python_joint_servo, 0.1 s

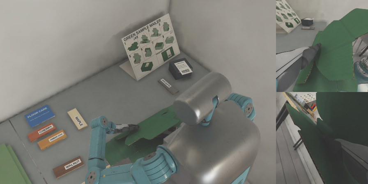R joints -18 15 -27 121 1 -33 -1, 337 -63 772, 32 19 -93, 79 48 37, 30, tips 56 104 74, 27 143 97, 4 154 102. L joints 45 36 -46 93 90 -85 -12, 379 128 870, -61 -8 -79, -38 90 20, 31, tips 56 -104 75, 27 -145 96, 5 -156 99. Torso joints 312. Base. Camera -261 593 2181, 51 -41 -75, -62 -79 1
right.servo_j([-0.322, 0.264, -0.474, 2.117, 0.025, -0.581, -0.013])
right.gripper.move(0.030)
right.move_thumb(0.056, 0.104, 0.074)
right.move_index(0.027, 0.143, 0.097)
right.move_middle(0.004, 0.154, 0.102)
left.servo_j([0.783, 0.629, -0.811, 1.628, 1.569, -1.483, -0.205])
left.gripper.move(0.031)
left.move_thumb(0.056, -0.104, 0.075)
left.move_index(0.027, -0.145, 0.096)
left.move_middle(0.005, -0.156, 0.099)
torso.move(0.312)
base.move(0.000, 0.000, 0.000)

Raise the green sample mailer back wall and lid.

right.servo_j([-0.305, 0.263, -0.481, 2.107, 0.031, -0.636, -0.016])
right.gripper.move(0.015)
right.move_thumb(0.055, 0.104, 0.074)
right.move_index(0.027, 0.137, 0.103)
right.move_middle(0.005, 0.144, 0.112)
left.servo_j([0.822, 0.578, -0.802, 1.488, 1.655, -1.553, -0.203])
left.gripper.move(0.027)
left.move_thumb(0.056, -0.104, 0.074)
left.move_index(0.027, -0.143, 0.098)
left.move_middle(0.004, -0.152, 0.104)
